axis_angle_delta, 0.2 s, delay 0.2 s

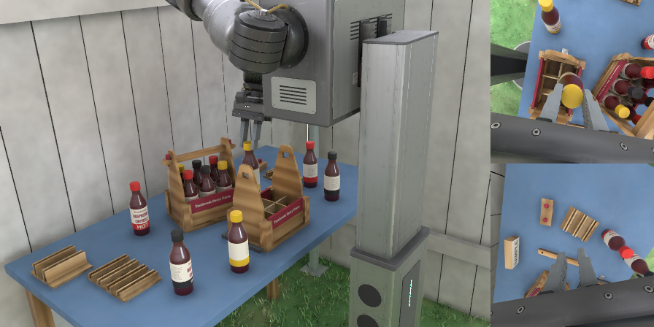R 503 -340 281, -1 0 -100, -84 -55 0, 18. L 305 37 286, 0 26 -97, 100 0 0, 30. Base. Camera -541 1003 741, 62 -69 -37, -76 -65 -5

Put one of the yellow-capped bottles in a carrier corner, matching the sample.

right position: -0.2 0.0 0.1; rotation: -0.20 -0.98 0.00 0.1
left position: -0.3 0.1 -0.8; rotation: 0.09 -0.31 -0.95 0.6; gripper: 0.0
base: 0.0 0.0 0.0
